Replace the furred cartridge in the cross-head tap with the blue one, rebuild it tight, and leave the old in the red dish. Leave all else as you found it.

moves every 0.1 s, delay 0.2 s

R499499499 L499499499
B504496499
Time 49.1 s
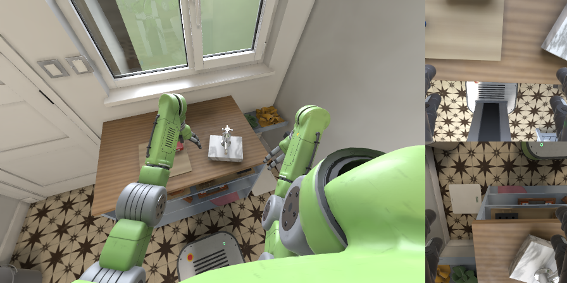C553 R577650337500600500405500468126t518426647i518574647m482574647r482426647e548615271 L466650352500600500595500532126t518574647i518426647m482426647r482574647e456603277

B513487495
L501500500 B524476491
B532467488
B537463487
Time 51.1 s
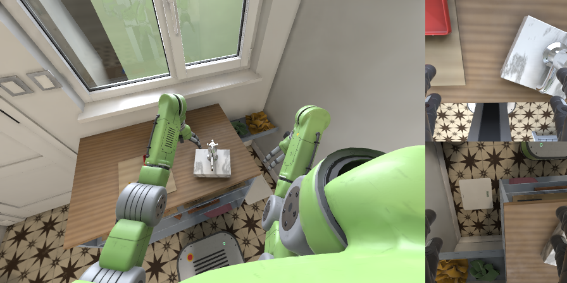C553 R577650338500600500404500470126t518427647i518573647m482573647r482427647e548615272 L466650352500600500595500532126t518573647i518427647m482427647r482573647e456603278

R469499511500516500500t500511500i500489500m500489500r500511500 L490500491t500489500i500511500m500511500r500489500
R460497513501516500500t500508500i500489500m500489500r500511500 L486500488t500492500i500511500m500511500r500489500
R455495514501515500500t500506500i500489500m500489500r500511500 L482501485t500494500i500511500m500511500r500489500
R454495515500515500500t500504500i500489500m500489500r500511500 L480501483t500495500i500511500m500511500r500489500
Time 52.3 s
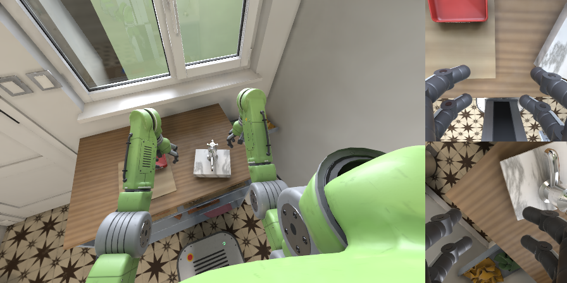C553 R528646356501600500407501536060t518458647i518533647m482533647r482467647e539611285 L445652335500600501595499533059t518542647i518467647m482467647r482533647e448608259

R456495516501516501500t500512499i500494499m500494499r500506499e483492521 L482502485t500488500i500506500m500506500r500494500
R459496515501516501500t500512500i500494500m500494500r500506500e483492519 L485500488t500488500i500505500m500505500r500495500
R465497513501515501500t500512500e484493517 L489500490t500494499i500502499m500502499r500498499e497502495
R475499509501515501500t500508498i500485496m500485496r500515496e488497513 L493501492t500491497i500516495m500516495r500484495
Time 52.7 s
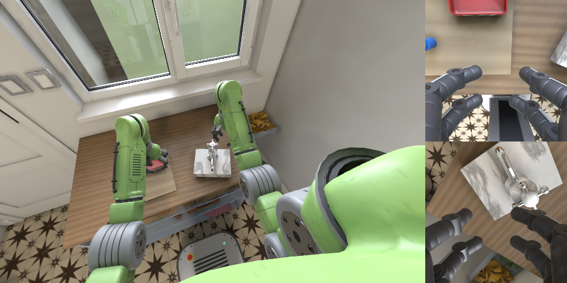C553 R508644364501600499419501559034t518473647i518523647m482523647r482477647e532607294 L437653328500600501595499532034t518527647i518477647m482477647r482523647e447609254

R485498506501514501500t500502500i500499500m500499500r500501500e492498508 L496500495t500497500i500501500m500501500r500499500
R493499502501509501500t500504499i500496499m500496499r500504499e496499504 L498499497t500496501
R499499500501504500500t500501501i500506502m500506502r500494502 Lt500499501i500499501m500499501r500501501
R501499499i500504501m500504501r500496501 Li500497501m500497501r500503501
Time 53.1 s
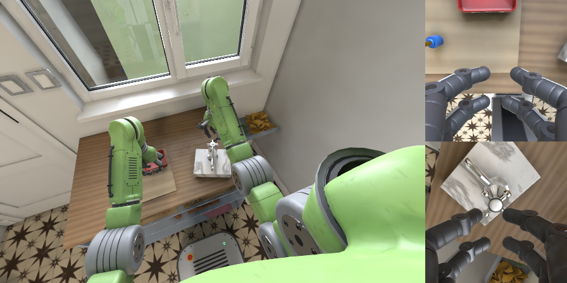C553 R501644366500600500430500571022t518479646i518517646m482517646r482483646e528606298 L435653327500600500595500533025t518522647i518481646m482481646r482519646e446610253

Re500499501 Lt500499500e500505503
hold
Li500498500m500498500r500502500
R501500499t500498500i500503500m500503500r500497500
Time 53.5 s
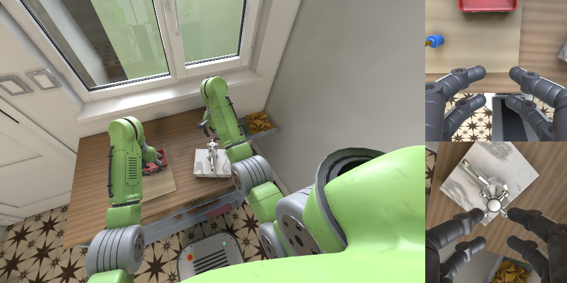C553 R502643366500600500430500571025t518479647i518520647m482520647r482480647e528605298 L435652327500600500595500533025t518521647i518480647m482480647r482520647e446610253

R502504500t500494500i500506500m500506500r500494500
R504509500500500501500i500506500m500506500r500494500
R504516500
R504522500500499500500t500504500i500496500m500496500r500504500e502511497
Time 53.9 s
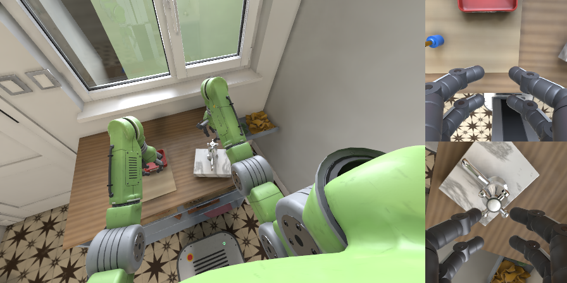C553 R502645367500600500430500571034t518475647i518525647m482525647r482475647e529606298 L435652327500600500595500533026t518521647i518479647m482479647r482521647e446610253

R502522500
R501519500t500505500
R500515499t500505500i500494500m500494500r500506500
R500511499t500505500i500494500m500494500r500505500
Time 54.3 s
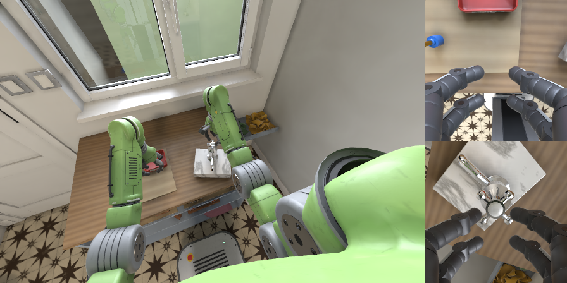C553 R503654367500600500429500571028t518478647i518522647m482522647r482478647e529611297 L435652327500600500595500533026t518521647i518479647m482479647r482521647e446611253

R500506498t500505500r500505500
Rt500500499i500499500m500494500r500506500
Rm500494500r500506500
R500500499t500499500m500494500r500506500
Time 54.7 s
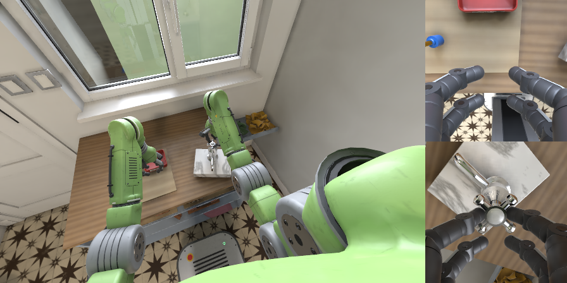C553 R503657367500600500429500571021t518481647i518519647m482516647r482484647e529613297 L435652327500600500595500533026t518521647i518479647m482479647r482521647e446611253

Rm500494499r500506499
Rt500499501m500494500r500506500
Rm500495500r500505500
Rm500495500r500505500
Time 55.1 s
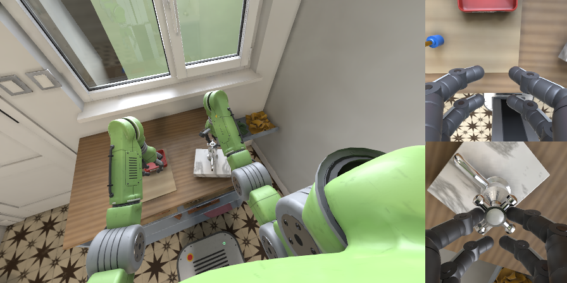C553 R503657367500600500429500571023t518480647i518519647m482509647r482491647e529613297 L435652327500600500595500533026t518521647i518479647m482479647r482521647e446611253

Rt500504499i500494498m500496498r500503498
Rt500509497i500488496m500491495r500509495
Rt500513495i500482493m500485492r500515492
Ri500482493m500485492r500515492
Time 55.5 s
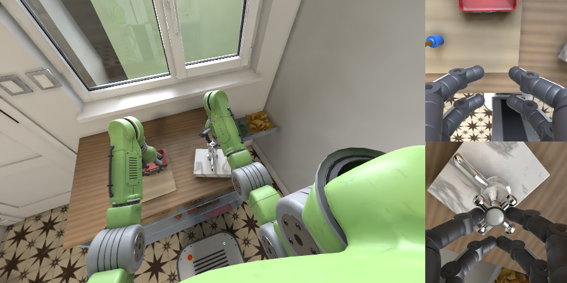C553 R503658367500600500429500571020t518481647i518517647m482506646r482494646e529613297 L435652327500600500595500533026t518521647i518479647m482479647r482521647e446611253

Rt500512496
hold
hold
hold
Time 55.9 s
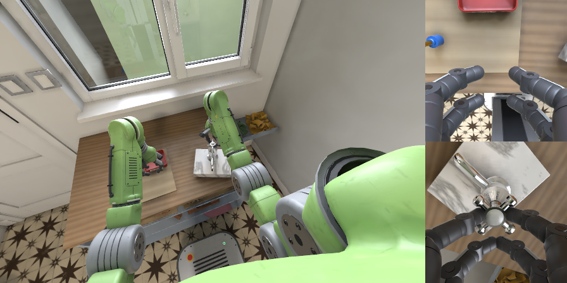C553 R503658367500600500429500571019t518482647i518516646m482505646r482494645e529613297 L435652327500600500595500533026t518521647i518479647m482479647r482521647e446611253

hold
hold
R501498499
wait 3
R500491498
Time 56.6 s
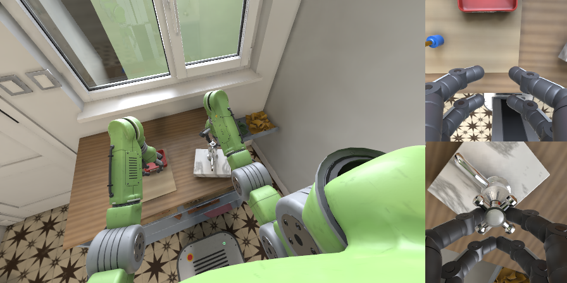C553 R503657367500600500429500571019t518482647i518516646m482505646r482494645e529613297 L435652327500600500595500533026t518521647i518479647m482479647r482521647e446611253

R502483497500501500500
R509479489500508500500
R519483478500515500500
R527495469500518500500e516501470
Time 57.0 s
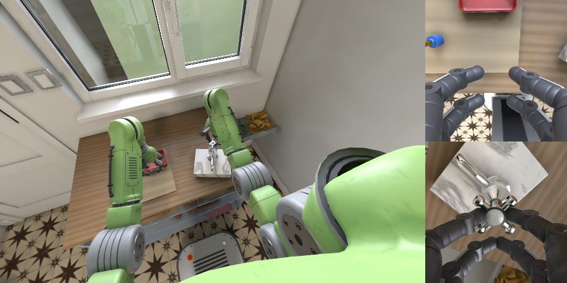C553 R505652365500600500432500574019t518482647i518516646m482505646r482494645e530611295 L435652327500600500595500533026t518521647i518479647m482479647r482521647e446611253

R531510465500519500500e518508464
R529526467499519500500
R524538472499519500500
R517546480499519500500
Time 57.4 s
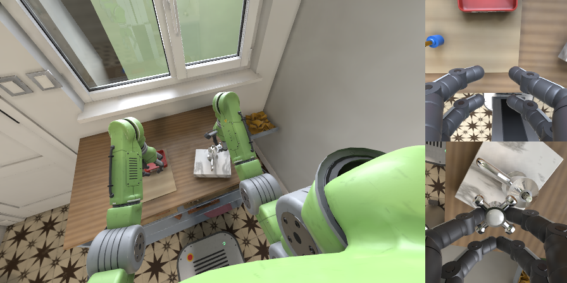C553 R515654354499600501451499587019t518482647i518516646m482505646r482494645e537615281 L435653327500600500595500533026t518521647i518479647m482479647r482521647e446611253

R511549487499519499500
R506544492499519499500
R503536495500518500500
R501524497501511500500
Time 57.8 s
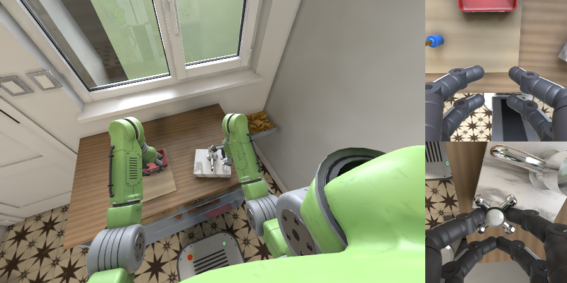C553 R521673347500600500477500597019t518482647i518516646m482505646r482494645e540628274 L435653327500600500595500533026t518521647i518479647m482479647r482521647e446611253

R501515499501504500500
R500509499
R500506499
R500503499
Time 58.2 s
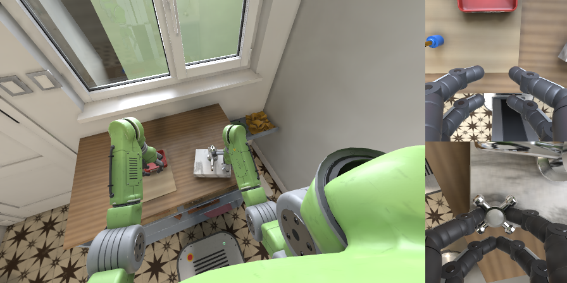C553 R522683347500600500490500600019t518482647i518516646m482505646r482494645e540632272 L435653327500600500595500533026t518521647i518479647m482479647r482521647e446611253

hold
hold
Rt500506498i500491497m500493497r500507497
Rt500499500i500499500m500499500r500501500
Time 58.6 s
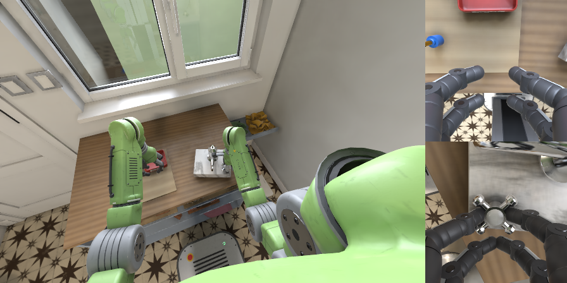C553 R522684347500600500490500599023t518480647i518519647m482507646r482492646e540632272 L435653327500600500595500533026t518521647i518479647m482479647r482521647e446611253

R500499499i500501500m500501500r500499500
Rt500498500i500502500m500502500r500499500
Rt500498500i500502500r500498500
Rt500497500i500502500m500502500r500497500
Rt500492500i500508500m500513500r500487500
Rt500492500i500509500m500518501r500482501
Rt500495500i500506500m500517501
R500498499t500500499m500510500r500490500
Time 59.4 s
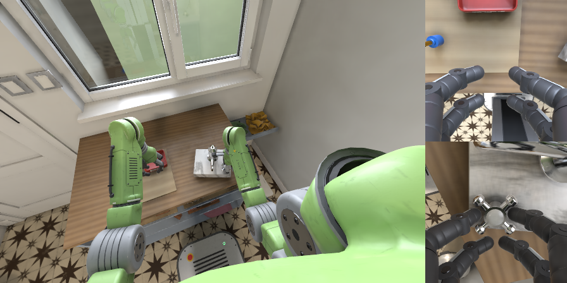C553 R522684347500600500490500599035t518473647i518524647m482516646r482483646e540632272 L435653327500600500595500533026t518521647i518479647m482479647r482521647e446611253

R500494499t500502500
R500488499t500501500m500502500
R500480499m500501500
R500471500t500495500i500505500m500506500r500495500
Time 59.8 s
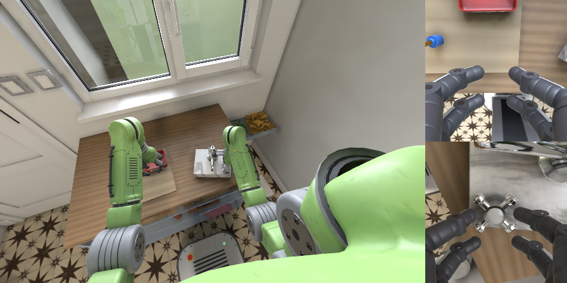C553 R521682347500600500490500599038t518473647i518527647m482526646r482473646e540631272 L435653327500600500595500533026t518521647i518479647m482479647r482521647e446611253

R498460501t500494500i500506500m500507500r500494500
R493453505m500506500
R486453511m500503500
R478458517
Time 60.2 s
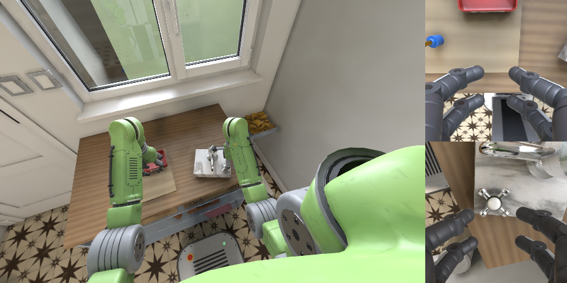C553 R520666348500600501490499599048t518468647i518532647m482532647r482468646e539625275 L435653327500600500595500533026t518521647i518479647m482479647r482521647e446611253

R469467524
R465480527
R465494528
R471504522
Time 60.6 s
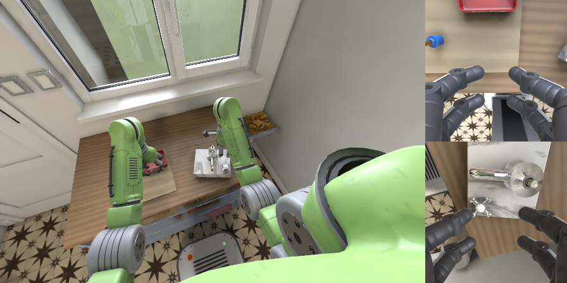C553 R507653358500600500490500600050t518467647i518533647m482533647r482467646e533615288 L435653327500600500595500533026t518521647i518479647m482479647r482521647e446611253

R481509513
R492509505
R498505500
hold
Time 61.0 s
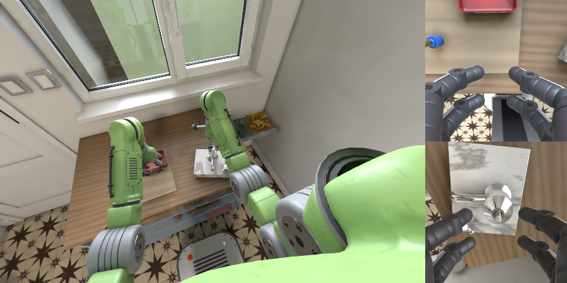C553 R500656364500600499490501600050t518467647i518533647m482533647r482467646e528616296 L435653327500600500595500533026t518521647i518479647m482479647r482521647e446611253

R501500499
hold
R500502500
R500507499
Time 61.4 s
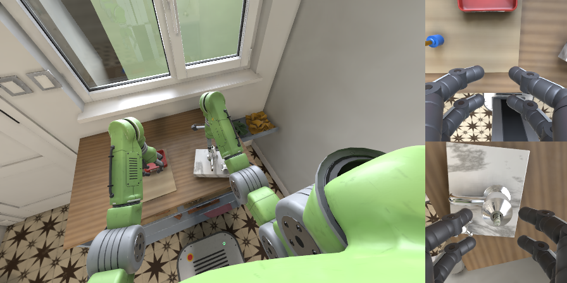C553 R500656364500600500490500599050t518467647i518533647m482533647r482467646e528617296 L435653327500600500595500533026t518521647i518479647m482479647r482521647e446611253

R500513499
R501520499
R501523499t500505500i500494500m500495500r500505500
R501522499
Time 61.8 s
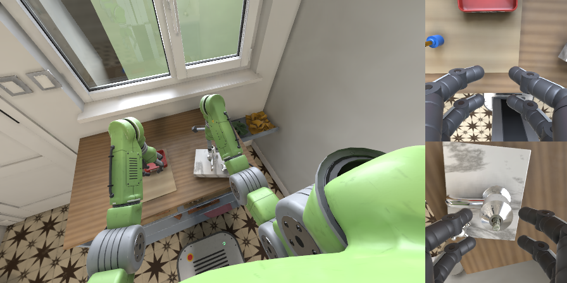C553 R500661364500600500490500599050t518467647i518533647m482533647r482467646e528620295 L435653327500600500595500533026t518521647i518479647m482479647r482521647e446611253

R500517499t500505500m500495500
R500513499t500505500i500494500m500495500r500505500
R500509499t500505500i500494500m500495500r500505500
Rt500505500i500494500m500495500
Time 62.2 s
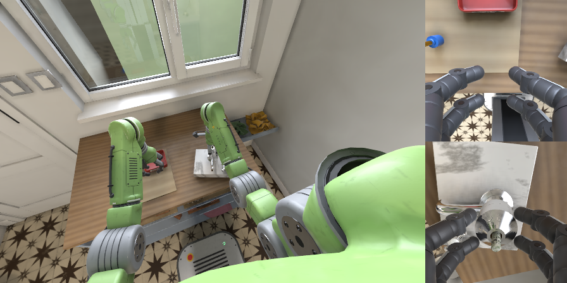C553 R500670364500600500490500599038t518473647i518527647m482528647r482472646e529625294 L435653327500600500595500533026t518521647i518479647m482479647r482521647e446611253

Rt500501500i500499500m500495500r500499500
Rt500502499i500496498m500497499r500503499
Rt500507497i500489496m500491497r500510497
Rt500512496i500483494m500486495r500517495
Rt500513496i500482494m500484495r500518495
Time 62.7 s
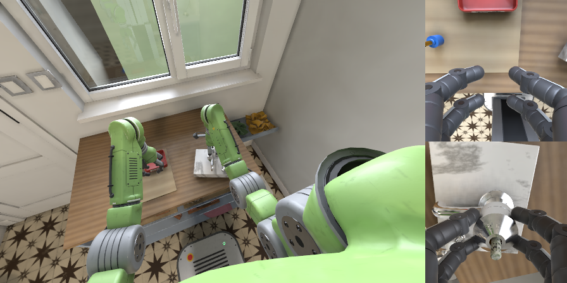C553 R500671364500600500490500599032t519476646i518524646m482524646r482474646e529626294 L435653327500600500595500533026t518521647i518479647m482479647r482521647e446611253

Rt500510497i500485495m500487496r500514496
R500499499t500507498i500488497m500490497r500511497
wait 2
R500495499i500487496
R500489499
R500481499
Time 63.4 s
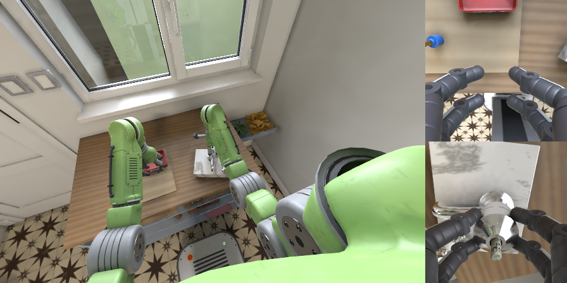C553 R500671364500600500490500599030t519477646i518523646m482523646r482476646e529625294 L435653327500600500595500533026t518521647i518479647m482479647r482521647e446611253

R500476499
R500473499t499508498i500486496m500488497r500512497
R499473497t499509497i500485495m500487496r500514496
R492476490t499510497i500483495m500485496r500516496
